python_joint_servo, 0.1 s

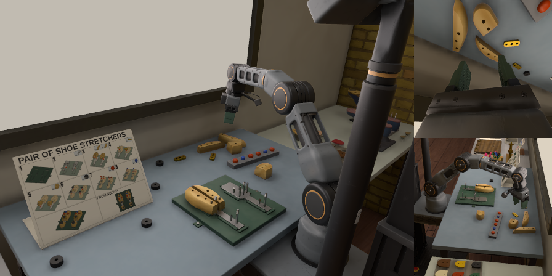R joints 14 39 57 4 77 118, 631 -124 151, 13 4 -99, -73 68 -7, 56. Torso joints 327. Base. Camera -316 730 600, 72 -57 -40, -60 -80 5
arm.servo_j([0.237, 0.676, 1.003, 0.076, 1.347, 2.065])
arm.gripper.move(0.056)
torso.move(0.327)
base.move(0.000, 0.000, 0.000)

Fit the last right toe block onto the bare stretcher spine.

arm.servo_j([0.301, 0.819, 0.852, 0.096, 1.336, 2.368])
